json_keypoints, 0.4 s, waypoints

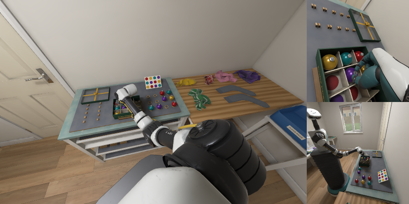R 605 -232 73, -1 0 -100, 97 26 0, 4, tips 15 33 124, 16 59 125, 7 45 63, -10 43 56, -22 41 51. Base. Head -42 49. Camera 51 -56 717, 49 -44 -75, -67 -74 0
{"arm": {"points": [605.8, -232.1, 193.2, 593.5, -235.2, 73.3, 616.8, -228.9, 73.2], "thumb": [15.2, 33.2, 123.8], "index": [15.9, 59.4, 125.2], "middle": [6.6, 45.2, 63.0], "ring": [-10.1, 43.1, 55.6], "little": [-21.8, 41.5, 51.1]}, "base": [0.0, 0.0, 0.000], "head": [-0.732, 0.851]}

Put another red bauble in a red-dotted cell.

{"arm": {"points": [593.2, -283.0, 222.6, 579.4, -285.8, 102.7, 606.1, -280.0, 102.6], "thumb": [15.3, 31.9, 123.7], "index": [14.9, 62.3, 125.2], "middle": [6.6, 44.1, 68.3], "ring": [-10.0, 40.8, 60.3], "little": [-20.9, 38.9, 55.2]}, "base": [0.1, 0.0, 0.000]}
